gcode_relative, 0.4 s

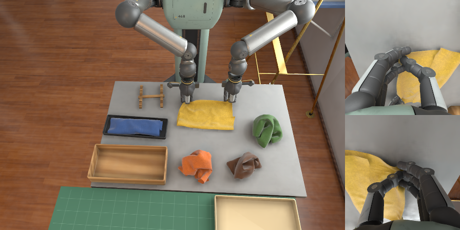R 487 -19 799, 3 0 -100, -100 -9 -3, 0, tips 0 -7 143, 23 -1 144, 0 5 147, -23 -2 144. L 490 200 817, 2 1 -100, 100 0 2, 0, tips 0 4 143, 23 8 143, 0 -11 150, -23 3 143. Base. Camera 1269 -16 1870, -54 -6 -84, -5 100 -4

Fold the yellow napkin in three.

T1 G91 G1 X1.0 Y-1.2 Z2.3 A-0.1 B-6.4 C0.2 S3.7
T1 M100 (thumb) 0.0 -7.1 1.3
T1 M100 (index) 0.0 5.5 0.5
T1 M100 (middle) 0.0 6.7 0.5
T1 M100 (ring) 0.0 6.0 0.6
